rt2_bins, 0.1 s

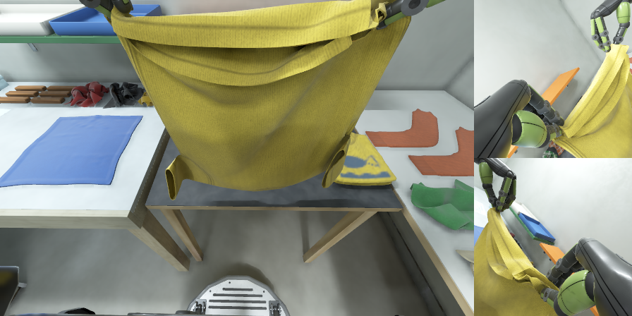R 317 -122 444, 38 38 -84, 59 60 54, 2, tips 16 31 123, 21 48 125, 4 47 126, -12 47 122, -28 49 110. L 317 119 443, 38 -37 -85, -61 59 -53, 0, tips 13 -40 125, 22 -48 125, 2 -49 125, -12 -47 122, -27 -49 109. Base. Camera 99 1 472, 66 1 -75, 2 -100 0

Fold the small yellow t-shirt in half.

0 127 128 129 128 128 128 255 128 128 128 128 128 128 128 128 128 128 128 128 128 128 128 127 128 129 128 128 128 255 128 128 128 128 128 128 128 128 128 128 128 128 128 128 128 128 128 128
